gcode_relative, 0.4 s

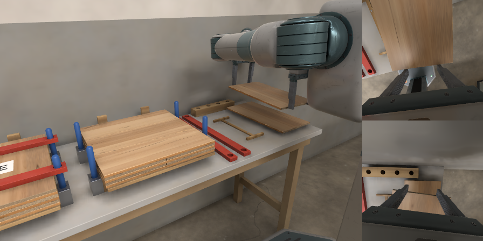R 741 -186 157, 5 -1 -100, -7 -100 0, 96. L 327 -156 153, -5 0 -100, -7 -100 0, 96. Base. Camera -334 776 524, 82 -43 -39, -47 -88 -2

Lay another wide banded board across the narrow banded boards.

T1 G91 G1 X-11.6 Y9.6 Z13.1 A-0.4 B0.0 C-12.1 S95.5
T2 G91 G1 X7.7 Y90.1 Z13.2 A0.0 B0.0 C-12.2 S96.4
